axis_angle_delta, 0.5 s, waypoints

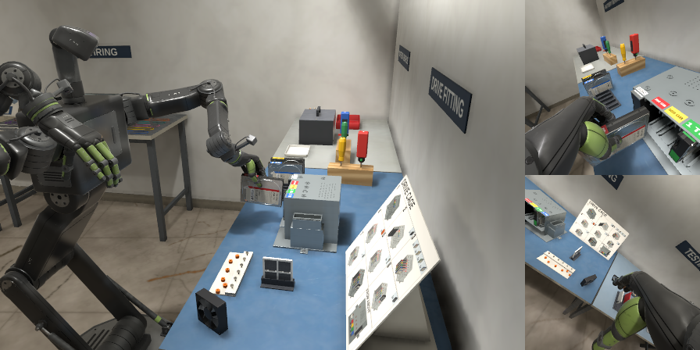R 311 -368 379, 0 0 -100, 100 0 0, 96, tips 15 -12 123, 21 106 124, 4 106 125, -13 107 122, -28 104 102. L 540 196 149, 40 2 -92, -13 -99 -8, 14, tips 15 -32 124, 21 -62 125, 4 -61 125, -12 -59 122, -28 -59 109. Base. Camera 828 -1040 676, -21 91 -37, 98 21 -3

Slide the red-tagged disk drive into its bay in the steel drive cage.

right position: 0.0 0.0 0.0
left position: 1.6 0.2 -1.2; rotation: -0.18 -0.94 0.28 1.9; gripper: 0.0; thumb: 0.0 -3.0 -1.3; index: -0.1 1.7 -0.6; middle: 0.0 0.8 -0.4; ring: 0.1 0.6 -0.2; little: 0.0 0.0 0.0
base: 0.0 0.0 0.0
